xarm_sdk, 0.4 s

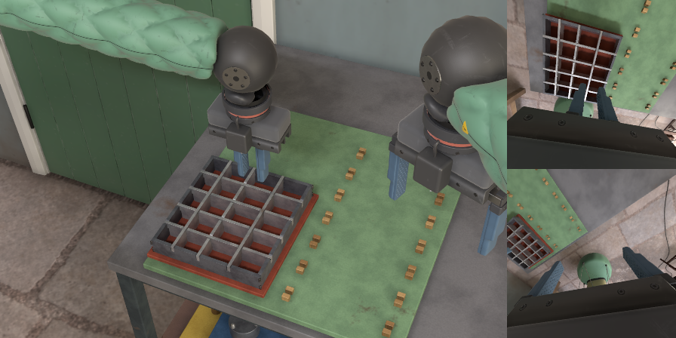R 730 -122 1070, 0 0 -100, 0 -100 0, 110. L 746 208 906, 1 1 -100, 35 -94 0, 22. Camera 212 -398 1708, 47 53 -70, 71 -70 -5
right.set_servo_cartesian([729.5, -122.2, 1069.6, 179.9, 0.1, 0.0])
right.set_gripper_position(850)
left.set_servo_cartesian([745.7, 208.1, 905.6, -179.8, -0.7, 20.5])
left.set_gripper_position(167)

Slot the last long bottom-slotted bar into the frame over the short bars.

right.set_servo_cartesian([729.6, -122.3, 1069.7, 179.9, 0.0, 0.0])
left.set_servo_cartesian([746.6, 207.8, 931.3, -179.7, -0.6, 20.5])
left.set_gripper_position(172)
